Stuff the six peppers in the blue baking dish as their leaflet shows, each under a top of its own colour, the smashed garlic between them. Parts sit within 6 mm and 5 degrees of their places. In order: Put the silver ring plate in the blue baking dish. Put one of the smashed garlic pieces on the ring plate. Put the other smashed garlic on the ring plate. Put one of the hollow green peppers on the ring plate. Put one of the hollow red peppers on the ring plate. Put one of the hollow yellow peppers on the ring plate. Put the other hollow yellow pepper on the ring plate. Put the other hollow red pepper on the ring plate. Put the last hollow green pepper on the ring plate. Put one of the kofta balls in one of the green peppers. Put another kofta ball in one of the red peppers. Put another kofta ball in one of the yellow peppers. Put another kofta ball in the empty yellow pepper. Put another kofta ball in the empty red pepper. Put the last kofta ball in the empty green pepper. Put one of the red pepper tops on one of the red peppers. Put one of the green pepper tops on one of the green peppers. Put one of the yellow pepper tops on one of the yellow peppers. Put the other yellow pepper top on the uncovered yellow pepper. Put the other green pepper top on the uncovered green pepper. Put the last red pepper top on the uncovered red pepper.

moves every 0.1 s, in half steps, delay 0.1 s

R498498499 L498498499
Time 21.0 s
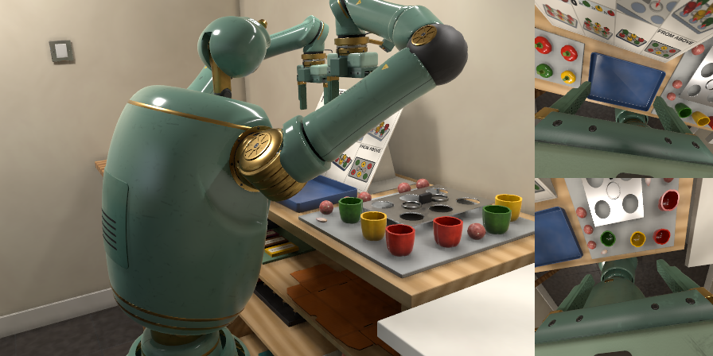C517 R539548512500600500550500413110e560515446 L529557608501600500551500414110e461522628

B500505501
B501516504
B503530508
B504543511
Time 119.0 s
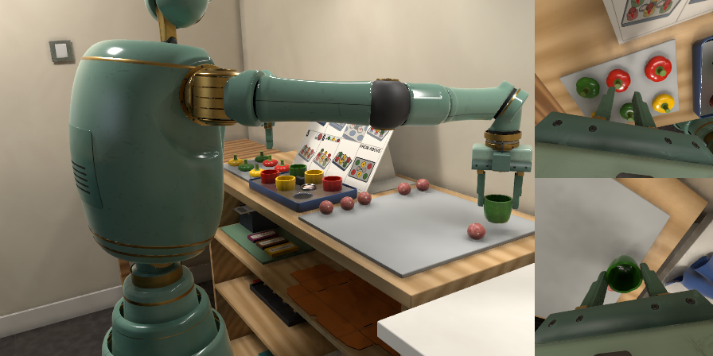C517 R615597500501600500591499459056e548536473 L494596670500600500494500400031e421540668

R424476551e484480452
R407490562502502501500e485484459
R399498569500504503500
R399500569500504503500
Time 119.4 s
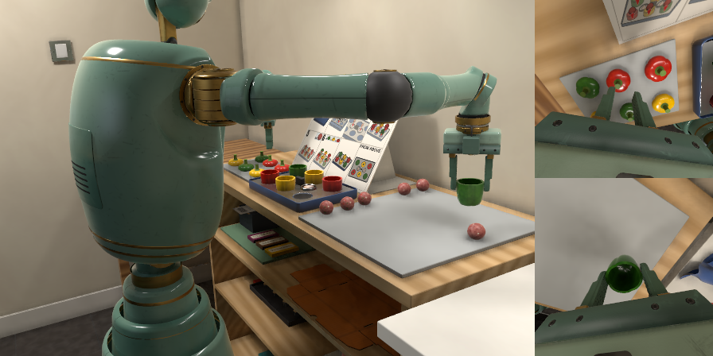C517 R600591510502600500591498459056e545531463 L494596670500600500494500400031e421541668

R396500569500504503500
R396500569500506503500
R398500570500506503500
R396500572500506503500
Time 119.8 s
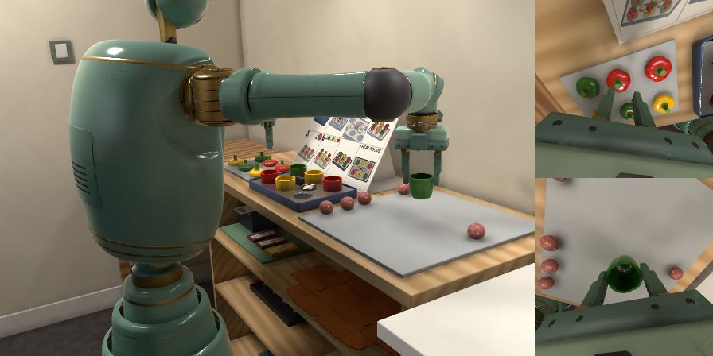C517 R578591525502600499589498455056e544530462 L494596670500600500494500400031e421541668

R398500570502506501500
R398500570502506501500
R398500570500506503500e518484562
R398500570500504503500
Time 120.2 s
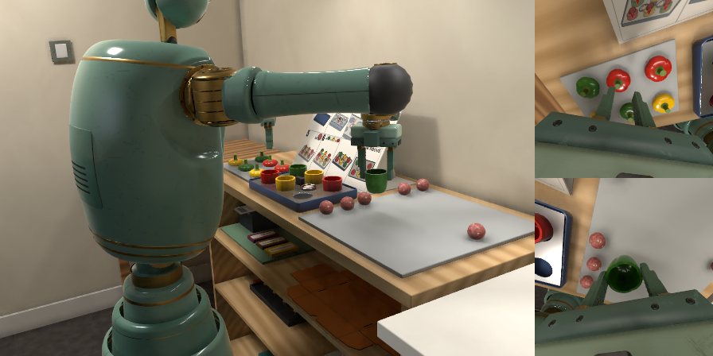C517 R556591541501600500587499451056e547529470 L494596670500600500494500400031e421541668

R398500570500504500500
R399502569500504500500
R399506569502504501500
R400512570
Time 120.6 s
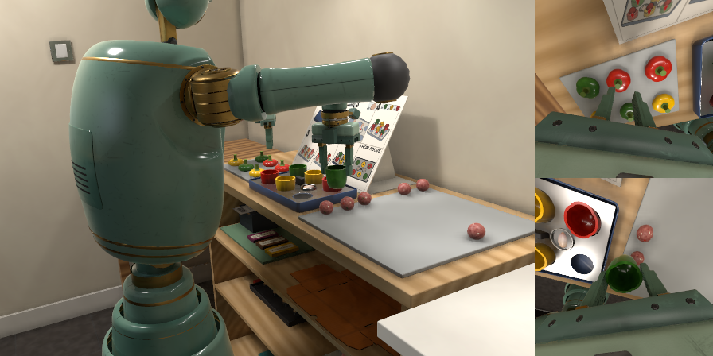C517 R534591557501600499585498448056e550525488 L494596670500600500494500400031e421541668

R418522556
R447532534
R474528518
R490512505
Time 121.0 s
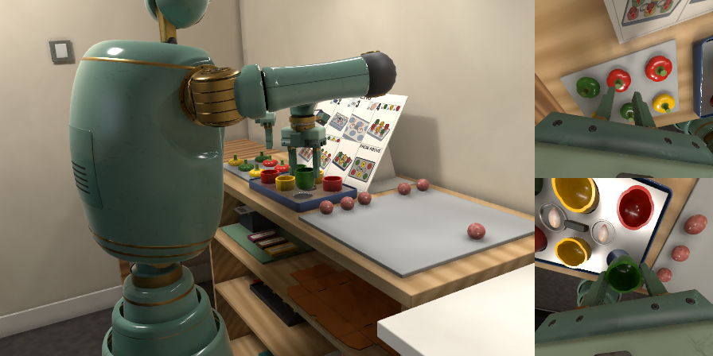C517 R516596569501600499585499447056e549526507 L494596670500600500494500400031e421541668

hold
hold
hold
R499512502
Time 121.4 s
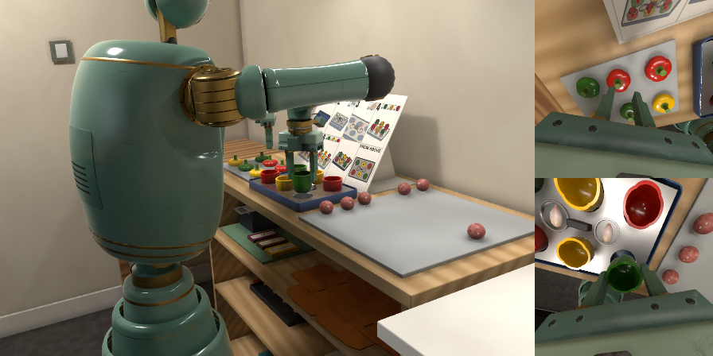C517 R515598570501600500585499447056e549528508 L494596670500600500494500400031e421541668

R497524503
R497532503
R499532502
R498526499
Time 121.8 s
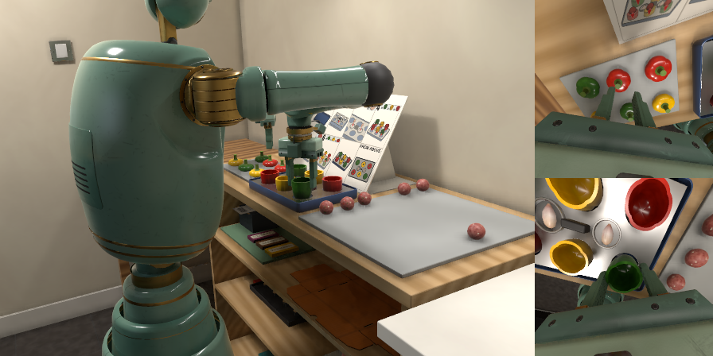C517 R515604570501600500585499447056e549531509 L494596670500600500494500400031e421541668

R498516499
hold
hold
hold
R498502499500502500515
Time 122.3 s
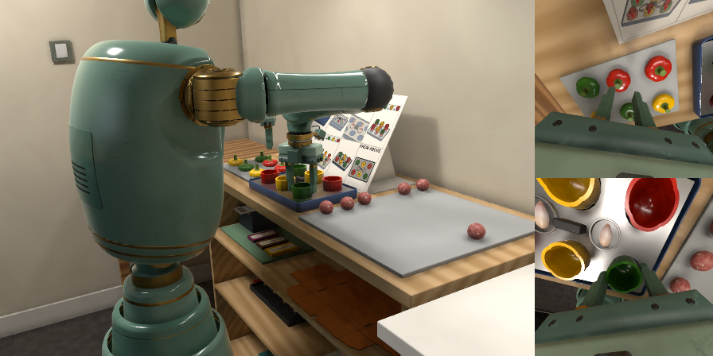C517 R515606570501600500585499447056e548533509 L494596670500600500494500400031e421541668

R498502499500502500513
hold
hold
R500484500
